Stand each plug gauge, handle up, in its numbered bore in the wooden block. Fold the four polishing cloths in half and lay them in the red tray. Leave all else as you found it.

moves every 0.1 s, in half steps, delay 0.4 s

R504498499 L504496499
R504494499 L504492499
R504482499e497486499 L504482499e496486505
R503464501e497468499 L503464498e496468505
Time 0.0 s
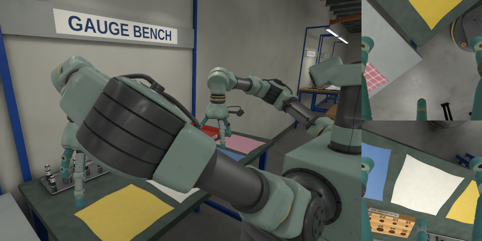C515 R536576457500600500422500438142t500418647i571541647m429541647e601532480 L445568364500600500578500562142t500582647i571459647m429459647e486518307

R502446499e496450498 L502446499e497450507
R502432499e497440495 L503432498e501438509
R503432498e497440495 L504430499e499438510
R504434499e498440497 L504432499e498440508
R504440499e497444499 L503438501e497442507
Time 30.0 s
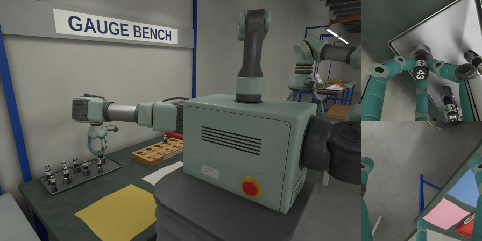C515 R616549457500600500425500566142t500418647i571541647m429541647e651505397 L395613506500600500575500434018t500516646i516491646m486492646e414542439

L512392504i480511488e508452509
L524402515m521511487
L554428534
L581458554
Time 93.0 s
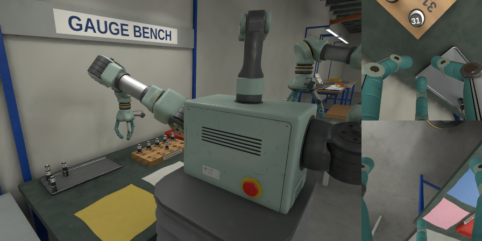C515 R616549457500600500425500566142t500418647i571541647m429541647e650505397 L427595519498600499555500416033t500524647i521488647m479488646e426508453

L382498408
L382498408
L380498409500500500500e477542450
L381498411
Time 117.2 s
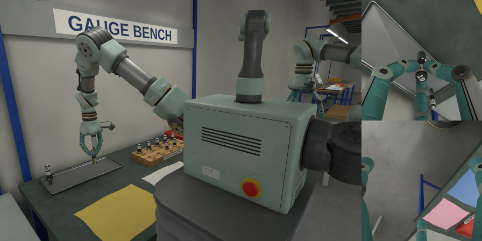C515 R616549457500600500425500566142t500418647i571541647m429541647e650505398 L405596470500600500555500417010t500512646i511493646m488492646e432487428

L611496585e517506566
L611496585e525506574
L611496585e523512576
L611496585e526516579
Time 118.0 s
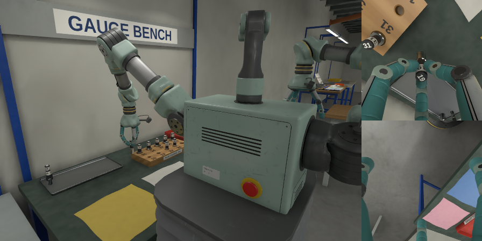C515 R616549457500600500425500566142t500418647i571541647m429541647e650505398 L439596497500600500555500416010t500512646i511493646m488492646e440485449

L584508562
L563522545
L540534529
L522536515
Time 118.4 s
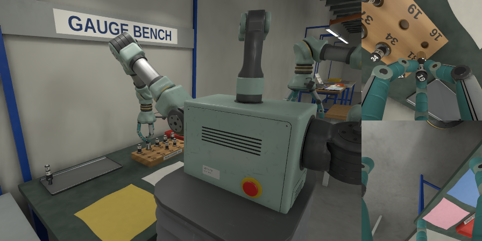C515 R616549457500600500425500566142t500418647i571541647m429541647e650505398 L459596513500600500555500416010t500512646i511493646m488492646e446487462

L509530506
L503518501
hold
hold
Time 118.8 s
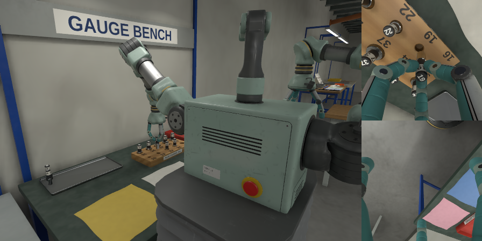C515 R616549457500600500425500566142t500418647i571541647m429541647e650505398 L469600521500600500555500416010t500512646i511493646m488492646e452491472

hold
hold
hold
hold
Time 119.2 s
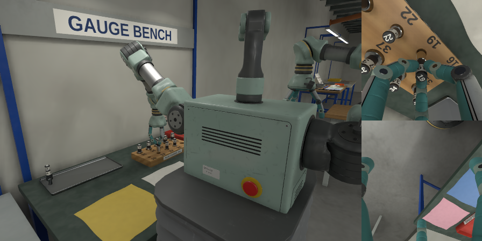C515 R616549457500600500425500566142t500418647i571541647m429541647e650505397 L469604522500600500555500416010t500512646i511493646m488492646e452494475

L499494496
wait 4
L501498497
L501500497498500501500
L501502497
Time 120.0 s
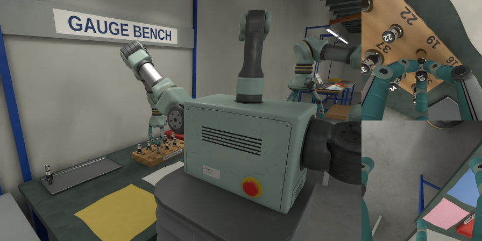C515 R616549457500600500425500566142t500418647i571541647m429541647e650505397 L469604521500600500555500416010t500512646i511493646m488492646e452493475

L499502498498500504500
L500502500
L502502499i474514481
L501504497
L501506497
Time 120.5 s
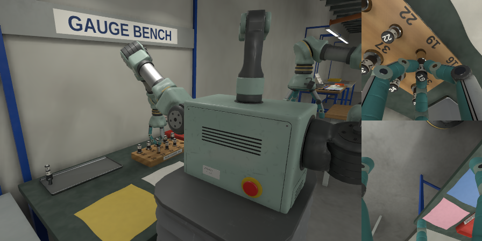C515 R616549457500600500425500566142t500418647i571541647m429541647e650505397 L469604521500600499555500416010t500512646i511493646m488492646e452494476

L499506496
L499506496
L501506497
L501504497
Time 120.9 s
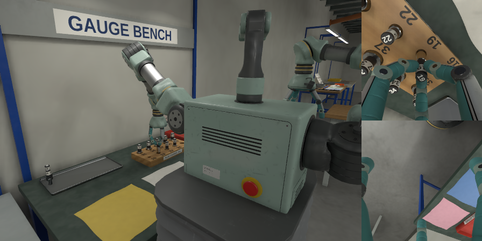C515 R616549457500600500425500566142t500418647i571541647m429541647e650505397 L469605522498600499555500416010t500512646i511493646m488492646e453494477

L501502497
hold
hold
hold
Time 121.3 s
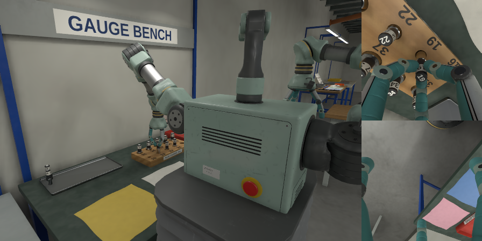C515 R616549457500600500425500566142t500418647i571541647m429541647e650505397 L469607522498600499555500416010t500512646i511493646m488492646e453495478

L501500497
L501504497
L501508497
L499510496
L499512496
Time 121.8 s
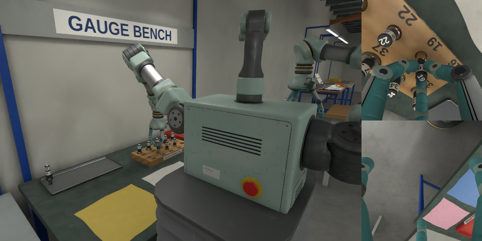C515 R616549457500600500425500566142t500418647i571541647m429541647e650505397 L469608522498600499555500416010t500512646i511493646m488492646e453496478

L499512496
L501512497
L501508497
L501504497
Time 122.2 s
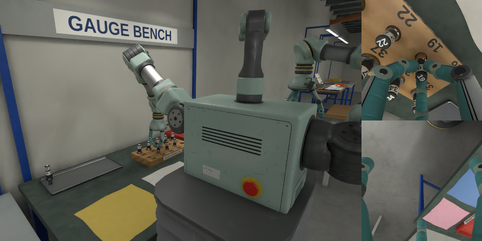C515 R616549457500600500425500566142t500418647i571541647m429541647e650505397 L469609522498600499555500416010t500512646i511493646m488492646e453497479

hold
hold
hold
L501498497t500489494i486508492m515509491
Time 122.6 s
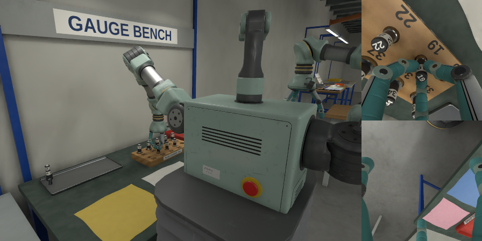C515 R616549457500600500425500566142t500418647i571541647m429541647e650505397 L469612522498600499555500416010t500512646i511493646m488492646e453498480

Lt500501500i499500500m501500500
Lt500501500i501499500m499499500
Lt500502500i502499500m498499500
Lt500503500i503498500m497499500
Lt500509500i507496500m494497500
Lt500509500i508496500m493496500
Lt500507500i506498500m496497500
Lm498499500
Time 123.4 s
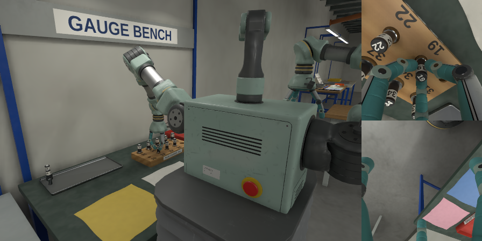C515 R616549457500600500425500566142t500418647i571541647m429541647e650505397 L469612522498600499555500416014t500514646i513492646m486491647e453498480

hold
hold
hold
L498488497t500498500i498501500m503502499
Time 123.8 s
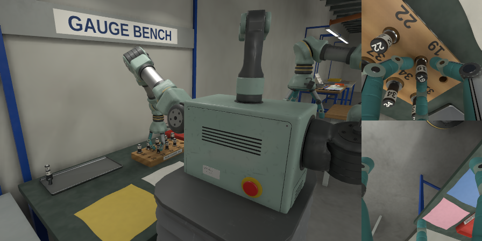C515 R616549457500600500425500566142t500418647i571541647m429541647e650505397 L469612522498600499555500416031t500523646i520488646m479488647e453499480

L499478496t500493498i492504497m509506496
L499458496t500498499i498501499m503502499
L498440494t500493497i491505496m509505496
L486420490t500502501i503498502m496498502
L470412479
L439430461t500504502
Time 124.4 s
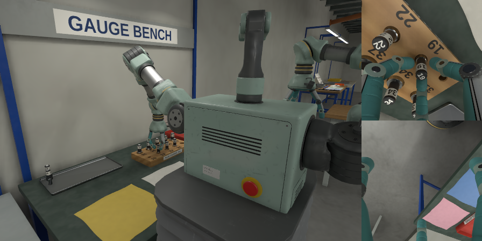C515 R616549457500600500425500566142t500418647i571541647m429541647e650505397 L469611522498600499555500416027t500522646i519489646m482490646e453498480

L410456444
L388482432
L381492428
L378496424
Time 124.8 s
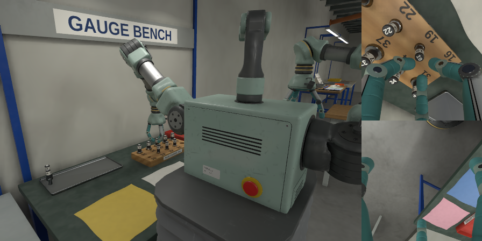C515 R616549457500600500425500566142t500418647i571541647m429541647e650505397 L467599520498600499555500416025t500521646i518490646m482490646e452492473

L378498424
L378496424500500500500
L378498424
L377496425
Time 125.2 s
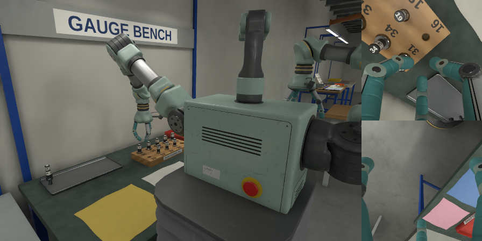C515 R616549457500600500425500566142t500418647i571541647m429541647e650505398 L449596510499600499555500416028t500522646i519489646m481489646e444489460

L377498425
L377498425
L378498424500500500500
L378498424
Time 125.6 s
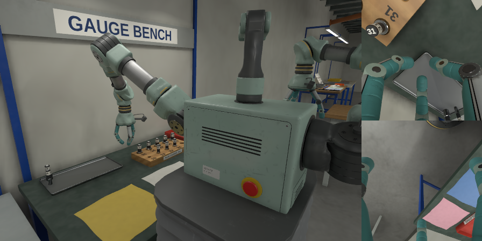C515 R616549457500600500425500566142t500418647i571541647m429541647e650505397 L430595499499600499555500416028t500522646i519489646m481489646e435490447

L378496424
L378498424
L378498424
L378498424500500500500
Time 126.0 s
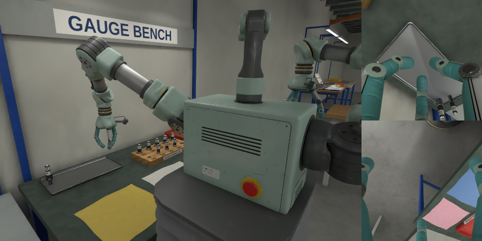C515 R616549457500600500425500566142t500418647i571541647m429541647e650505398 L410596487500600499555500416028t500522646i519489646m481489646e428494434

L377498425
L377498425
L380498426
L387504431501500502500
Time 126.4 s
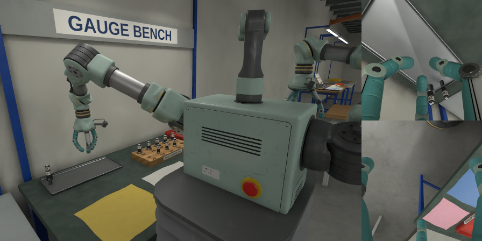C515 R616549457500600500425500566142t500418647i571541647m429541647e650505398 L390596475500600499555500416028t500522646i519489646m481489646e423500424

L399512437e472584490
L425530451
L450546468
L476548482500500500500
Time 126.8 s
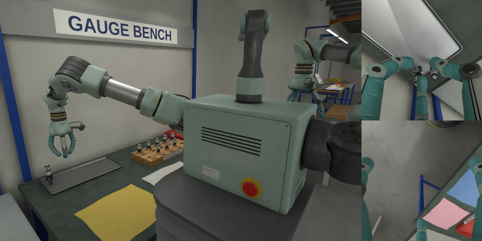C515 R616549457500600500425500566142t500418647i571541647m429541647e650505398 L373596465500600500555499416028t500522646i519489646m481489646e418510419

L490536492
L498520497
hold
hold
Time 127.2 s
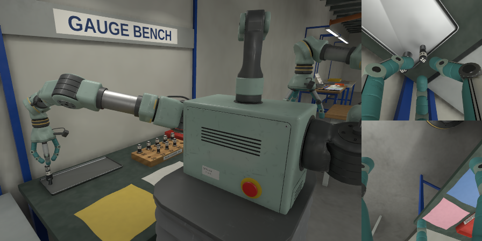C515 R616549457500600500425500566142t500418647i571541647m429541647e650505398 L358601456500600500555500416028t500522646i519489646m481489646e414523417

hold
L501502497
L502510496
L502520496
